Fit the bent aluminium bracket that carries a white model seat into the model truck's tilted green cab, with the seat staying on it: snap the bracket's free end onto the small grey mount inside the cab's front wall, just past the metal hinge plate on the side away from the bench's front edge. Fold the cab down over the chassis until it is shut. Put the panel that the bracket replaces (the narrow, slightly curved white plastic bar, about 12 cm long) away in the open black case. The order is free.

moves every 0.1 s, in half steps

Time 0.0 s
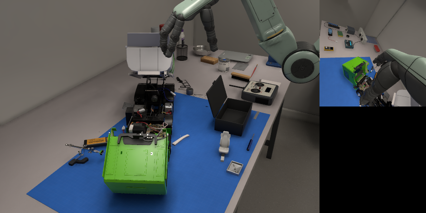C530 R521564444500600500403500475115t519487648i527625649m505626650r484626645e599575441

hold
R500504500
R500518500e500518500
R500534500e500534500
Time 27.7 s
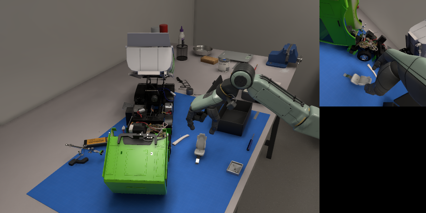C530 R537651474501600502408500540036t520518648i519593650m508553590r486548579e638628432

R512492531469506512500
R512496529469506512500
R512496527467504514500
R509496521475502511500
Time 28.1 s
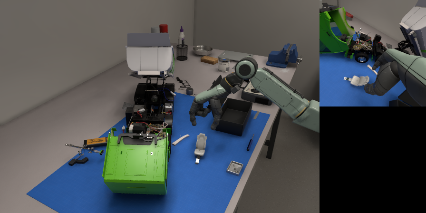C530 R539650479491597479410501543036t520518648i519593650m508553590r486548579e640628439

R503498510490502505500
R500500502
hold
hold
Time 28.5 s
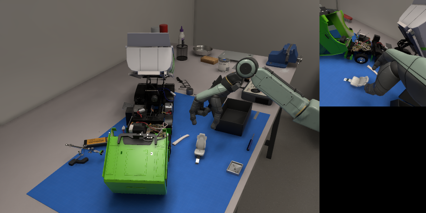C530 R539650479489597477410500544036t520518648i519593650m508553590r486548579e641628440

Rt500499501i500502501
Rt500493501i501510501m499501513r500499506
Rt500482502i504520501m498511537r499503531
Rt500474500i506523500m497545555r498526557
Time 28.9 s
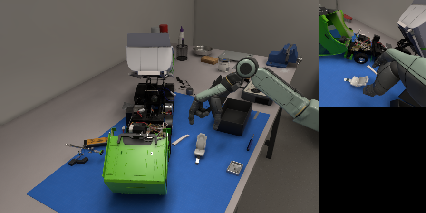C530 R539650480489597477410500544058t520505650i522609652m507557617r486547600e641628440

Rt500477498i507521498m498569544r497569557
Rt500487497m499560521r499568534
Rm500529502r500550507
Ri500502499m500510499r500521498
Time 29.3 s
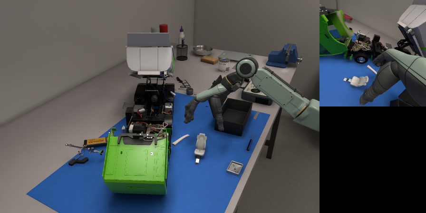C530 R539650480489597477410500544115t520488648i528624649m505622650r484621646e641628440

Rm500504500
hold
R500502498t500507501i500499500m500494500r500496500
R500510498t500511501i500496500m500490500r500492500
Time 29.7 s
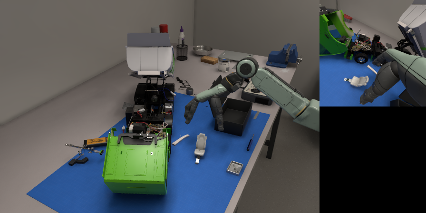C530 R539650479489597477410500544110t520491648i527618651m505622650r484623645e641628440

R498520496t500513501i500494499m500488500r500490500
R496526492t500511500i500495498m500490500r500490500
R497530490t500511500m500490500r500489500
R497534490t500511500i500496499m500489500r500489500
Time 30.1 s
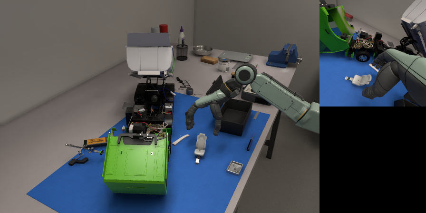C530 R538656478489597477410501544084t520506649i527611650m505608650r484610645e642629439

R499532490t500511500i500494500m500489500r500489500
R498528492t500511500i500491500m500489500r500489500
R498526494500500500500t500508500i500489500m500494500r500489500
R498524494t500502500i500489500m500495500r500495500
